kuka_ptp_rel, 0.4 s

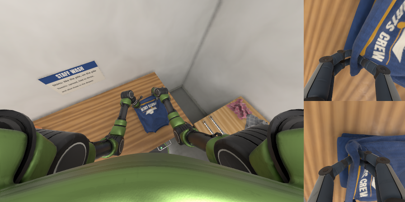R joints -18 12 74 18 -43 150, 590 -33 939, 11 1 -99, -78 -62 -9, 3, tips 0 -9 143, 12 11 145, -12 11 145. L joints -6 2 88 27 -97 50, 500 140 940, 32 4 -95, -65 -72 -25, 3, tips 0 10 142, 12 -11 145, -12 -10 145. Torso joints 838. Base. Head 0 63. Camera 97 0 1823, 45 0 -89, 0 -100 0

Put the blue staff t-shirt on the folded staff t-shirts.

R: PTP_REL {A1 -0.03, A2 1.39, A3 -3.19, A4 1.04, A5 1.42, A6 -1.53}
R: GRIP(0.0)
L: PTP_REL {A1 0.44, A2 1.29, A3 -2.99, A4 -0.02, A5 0.76, A6 -0.87}
L: GRIP(0.0)
